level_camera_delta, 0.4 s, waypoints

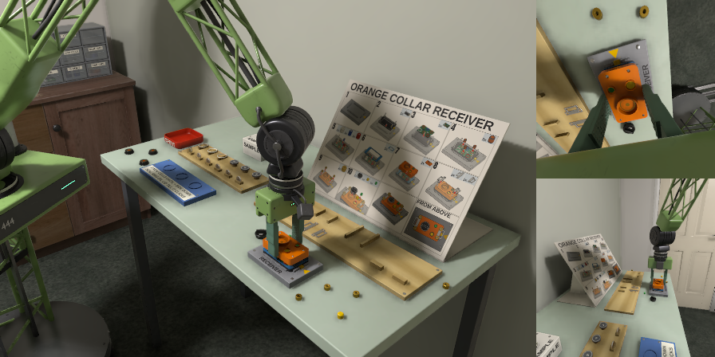R 28 553 768, 0 100 0, -79 0 -62, 51. Camera 1410, -1 46 89, 100 1 0

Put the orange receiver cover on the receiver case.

R500508500500500500491
